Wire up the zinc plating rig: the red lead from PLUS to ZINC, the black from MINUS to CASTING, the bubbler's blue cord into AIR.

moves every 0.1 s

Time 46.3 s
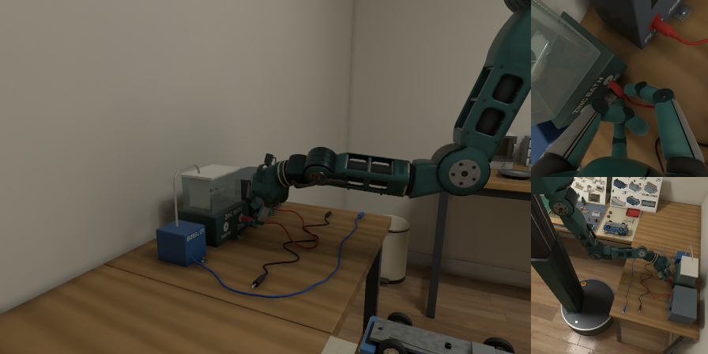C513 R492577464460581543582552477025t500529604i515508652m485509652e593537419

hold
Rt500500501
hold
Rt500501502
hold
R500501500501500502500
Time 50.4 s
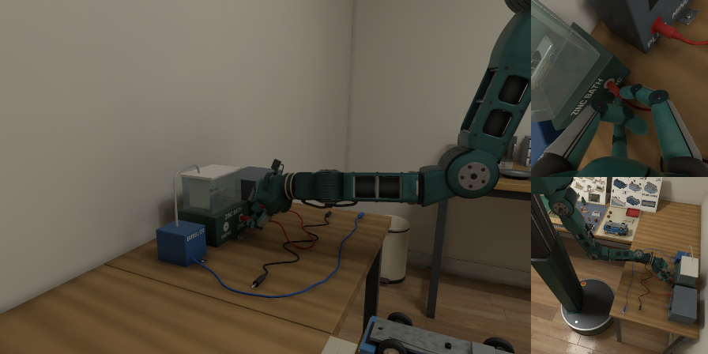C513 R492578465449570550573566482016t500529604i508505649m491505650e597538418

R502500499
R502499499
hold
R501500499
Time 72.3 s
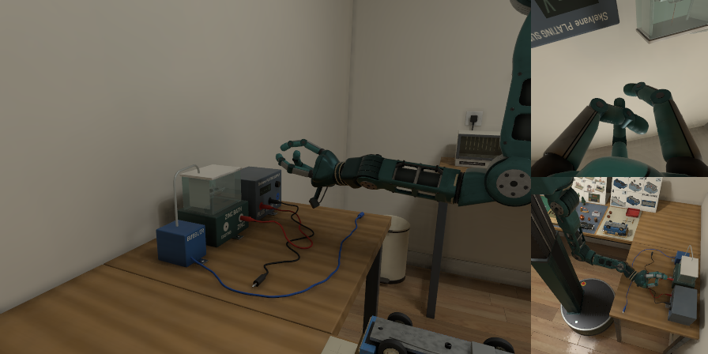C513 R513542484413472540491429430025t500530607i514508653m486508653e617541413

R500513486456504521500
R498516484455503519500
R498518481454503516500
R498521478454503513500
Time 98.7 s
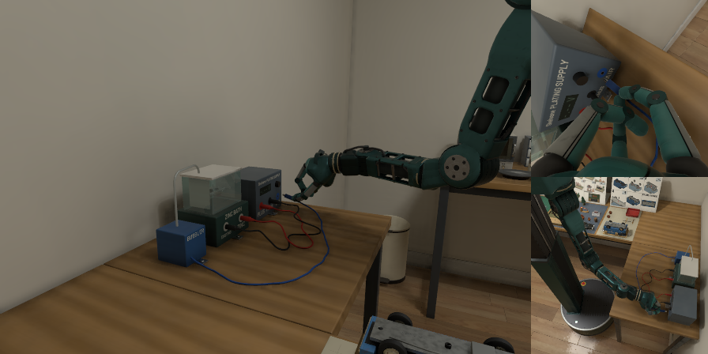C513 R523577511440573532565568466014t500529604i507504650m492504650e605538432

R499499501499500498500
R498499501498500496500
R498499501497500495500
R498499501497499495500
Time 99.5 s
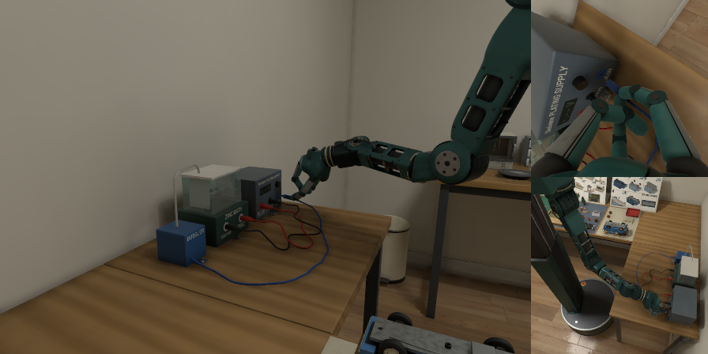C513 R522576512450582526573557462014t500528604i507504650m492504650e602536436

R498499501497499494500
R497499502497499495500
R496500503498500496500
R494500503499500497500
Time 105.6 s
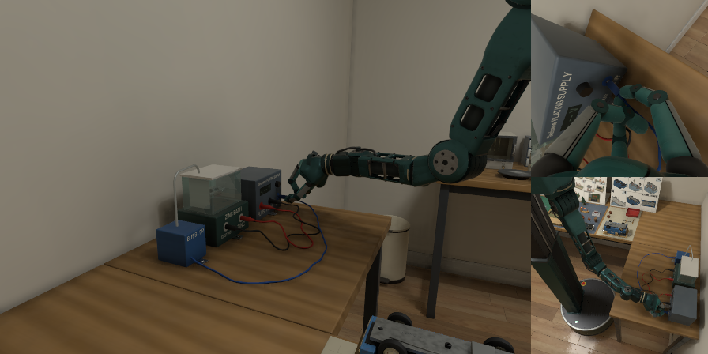C513 R518578514439573531565568466017t500529606i509505650m491505651e602536436

Rt500500498
Rm515491490
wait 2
R497500502
R493500503
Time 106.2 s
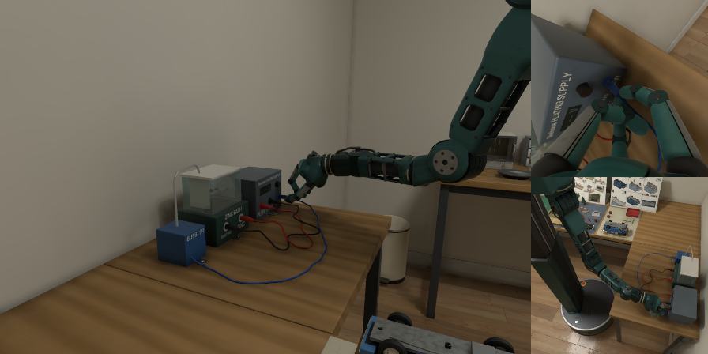C513 R518578514440573531565568466017t500529604i509505650m491505650e601536437

R490498505
R488497506
R489498506
hold
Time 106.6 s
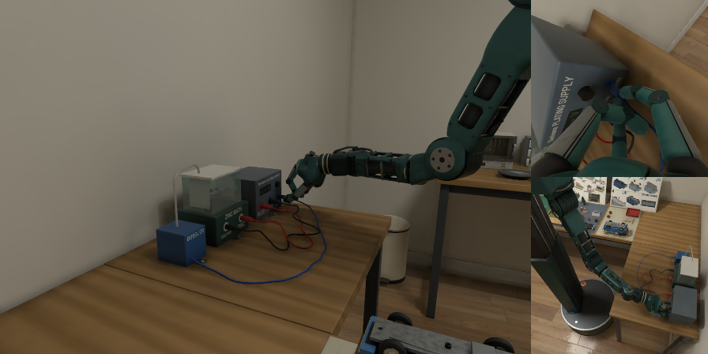C513 R517578515440574531565568466017t500529605i508505649m490505650e600535438

hold
R496499502
R498500501
R495500503
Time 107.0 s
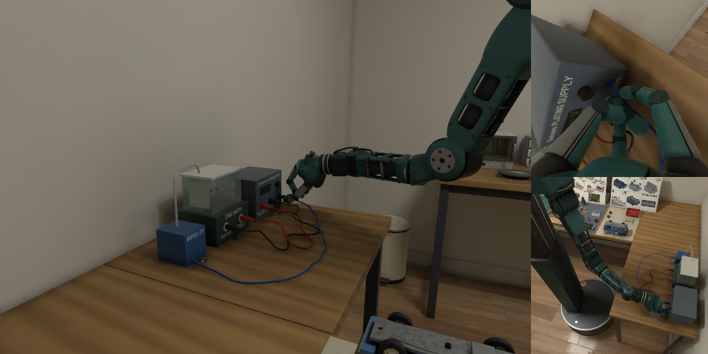C513 R517579515440573531565568466017t500529604i508505649m491505650e600535438

R492499504
R492498504
hold
hold
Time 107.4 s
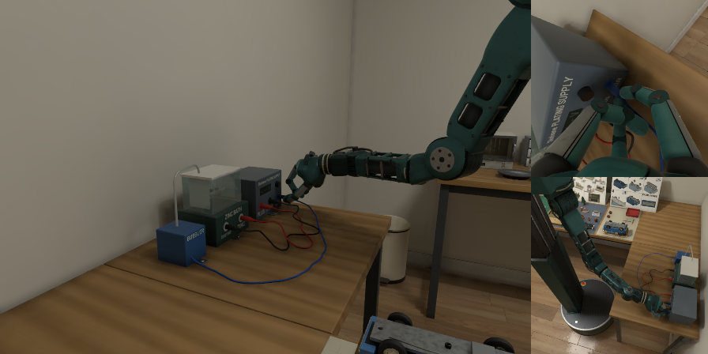C513 R517579515440574531565568466017t500529604i508505649m490506650e600535438

hold
R495499503
R498499501
R500500500
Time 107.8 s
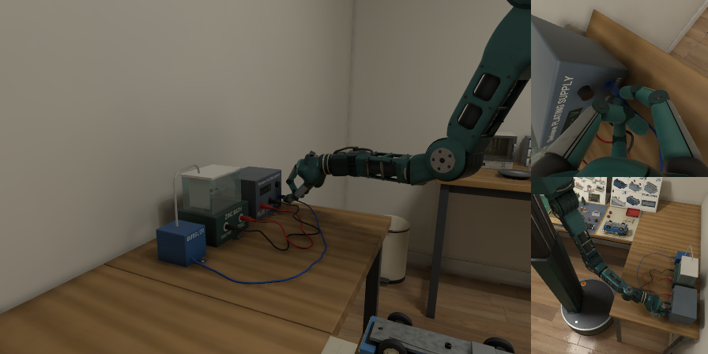C513 R517578515440573531565568466017t500529604i508505649m491505650e600535438

R502500499
R502500499
hold
hold
Rt500500501i502501498m498501499
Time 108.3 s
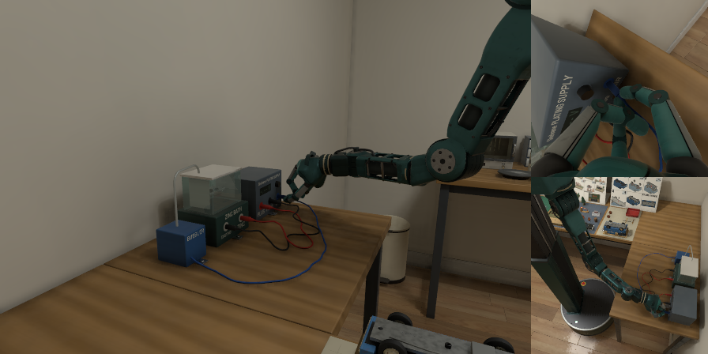C513 R517578515439573531565568466017t500529604i508505649m491505650e601536437

Rt500500502i507504499m493504499
Ri507504499m493504499
Ri507504499m492504499
Rt500500498i503502502m498501502
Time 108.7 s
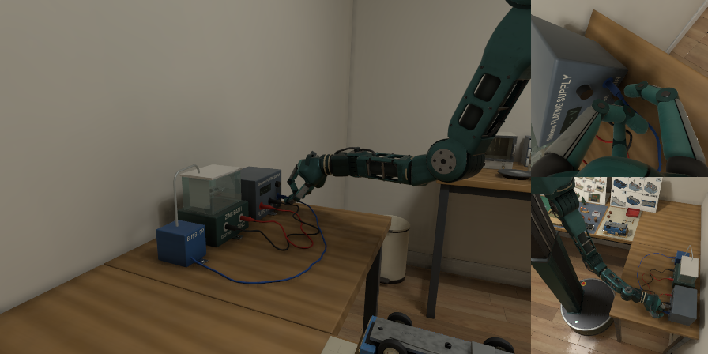C513 R518579514439573531565568466028t500529606i516509648m483510649e601536437

Ri499500503m501499503
Ri496498502m504498502
Ri497498502m503498501
Ri499499502m502499501
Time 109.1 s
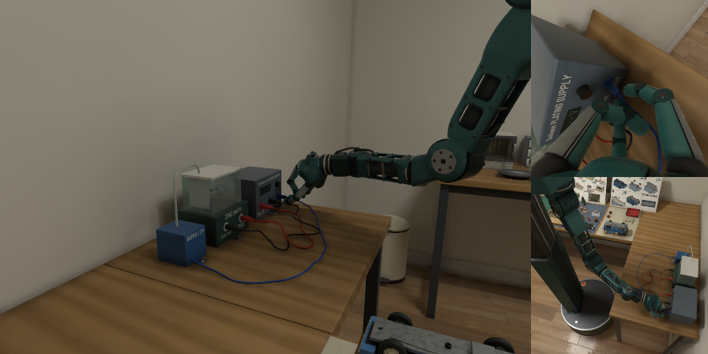C513 R518579514439573531565568466025t500529604i514508652m486508652e601536437

Rt500500501
hold
Rt500500502
R502498499
R509491495503501502500
R518482490506502504500
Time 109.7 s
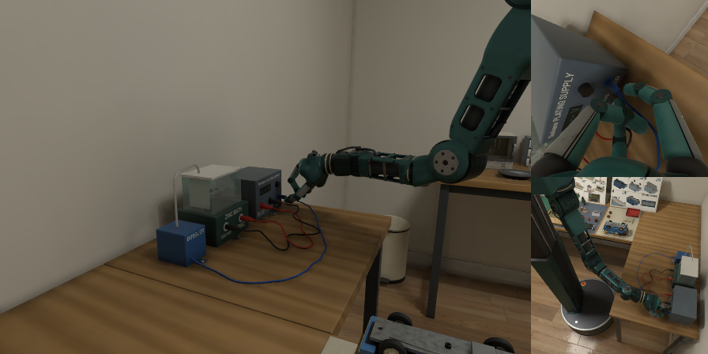C513 R519577514439572533564569467025t500530606i514508652m486508653e603537435

R528475484508503505500
R534471480508504505500
R536469480508505505500
R533469482508505505500
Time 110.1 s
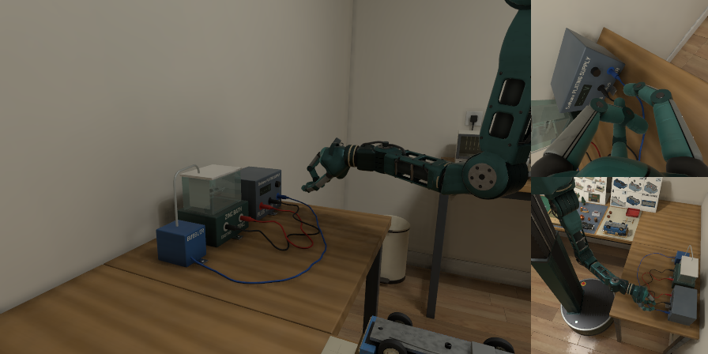C513 R533564506436563545557577472024t500529606i514508652m486508653e614541419

R520471489507503505500
R507474496506501504500
R500485500504500502500
R499495501
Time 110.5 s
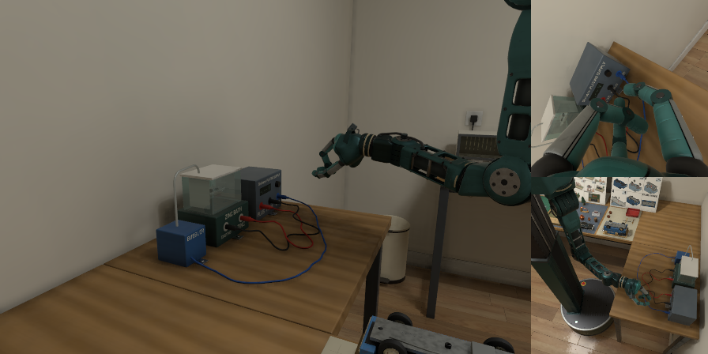C513 R538554503435556551552582477025t500530606i514508652m486508653e618541413

hold
hold
Rt500496511i509505500m492505500
Rt500484527m491505500
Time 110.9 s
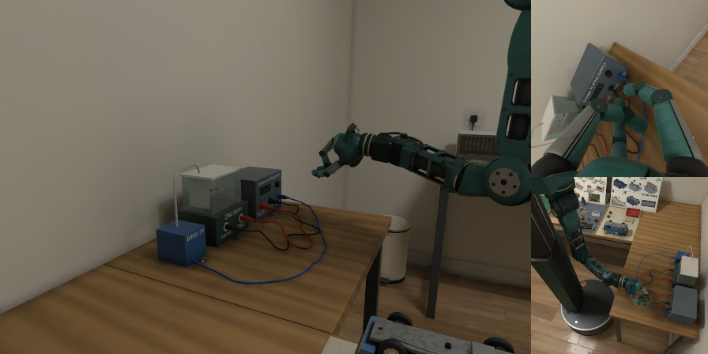C513 R538554503434555551552583478025t500529607i514508652m486508653e618541413

Rt500483527i518510505m482510505
Rt500485516i518510504m482510504
Rt500483513i518510503m482510503
Rt500474518i518511501m482511501
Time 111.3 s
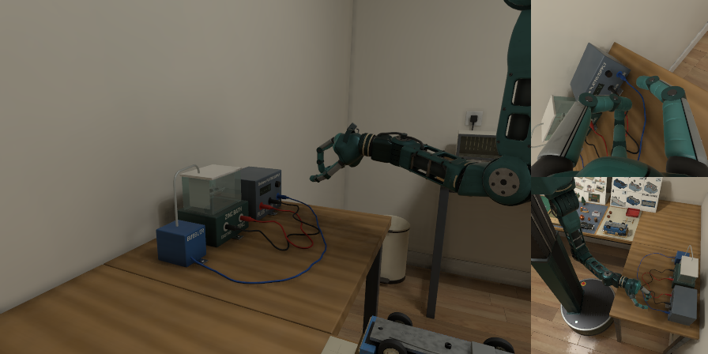C513 R538554504434555551552583478041t500511635i533519656m467519657e618541413

Rt500473517i518511500m482511500
Rt500469515i518511499m482511499
Rt500467510i518511497m482511497
Rt500466506i516509496m483510496
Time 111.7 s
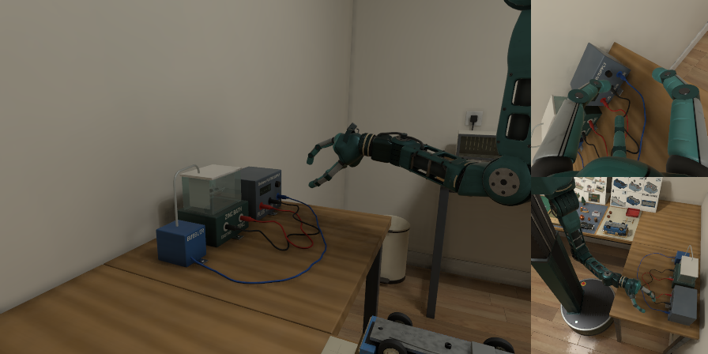C513 R538554504434555551552583478091t500470659i557533656m443533656e618541413

Rt500468501i513507497m487508497
Rt500472497i509505498m491505498
Rt500473495i506504499m494504499
Rt500473492i504502499m496502499
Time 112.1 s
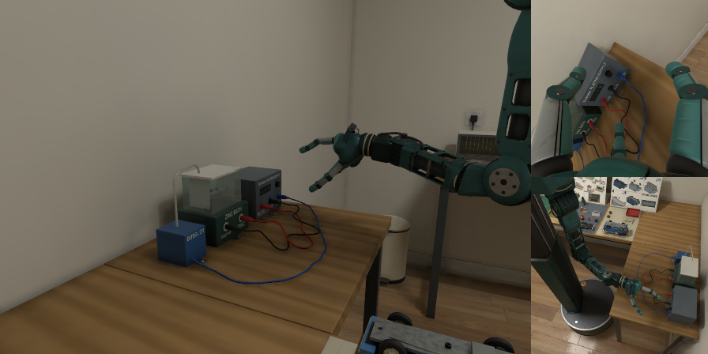C513 R538554504434555551552583478134t500436659i570540653m430541653e618541413

hold
Rt500491497
Rt500499499
Rt500502500
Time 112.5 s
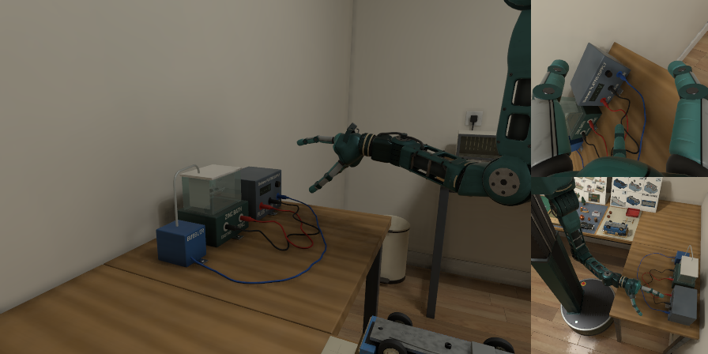C513 R538554504434555551552583478148t500414653i573542653m427542653e618541413

hold
hold
hold
hold
